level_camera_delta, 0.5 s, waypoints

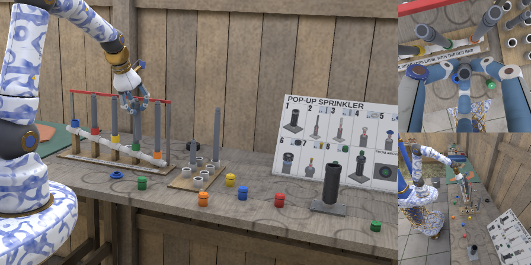R -198 348 1435, 24 91 35, 48 20 -85, 16, tips 0 -16 146, 15 9 145, -13 7 146. Base. Camera 581, 1 28 96, 100 -3 0

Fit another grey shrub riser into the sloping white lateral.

R323473559499474501485t500514493i482488489m519489488 B500500500
